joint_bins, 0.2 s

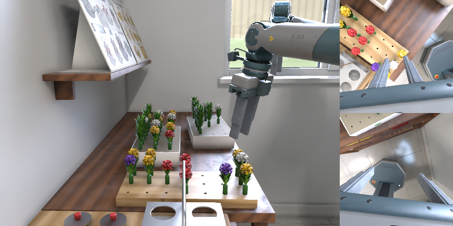R joints 107 28 -82 128 -69 93 -79, 412 -77 301, 0 0 -100, 0 -100 0, 128. L joints 113 98 -108 130 88 -84 14, 402 504 173, 20 -7 -98, -30 -95 0, 41. Torso joints 657. Base. Camera 201 1231 401, 49 -84 -23, -86 -50 -1

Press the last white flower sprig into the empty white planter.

128 128 128 128 128 128 128 255 128 136 119 127 121 134 120 81 128 128 128 128
